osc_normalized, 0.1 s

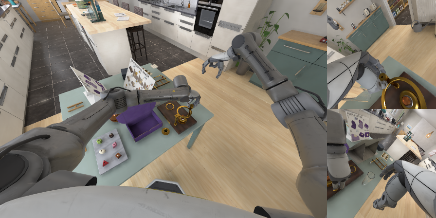R 784 -198 335, 0 0 -100, 55 84 0, 74, tips 11 6 134, 25 96 136, 7 96 135, -11 43 72. L 657 -112 156, 1 1 -100, -47 88 1, 18, tips 16 -33 134, 25 -68 135, 6 -66 135, -11 -44 64. Base. Camera 134 10 737, 62 9 -78, 14 -99 0

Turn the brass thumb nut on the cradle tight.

[0.000, 0.000, 0.000, 0.000, 0.000, 0.000, -0.42, 0.000, 0.000, 0.000, 0.000, 0.000, 0.000, 0.000, 0.000, 0.000, 0.000, 0.000, 0.000, 0.000, 0.000, 0.000, 0.008, 0.002, -0.284, 0.93, 0.000, 0.000, 0.000, 0.000, 0.000, 0.000, 0.000, 0.000, 0.000, 0.000, -0.002, -0.006, 0.000, 0.000, 0.000]
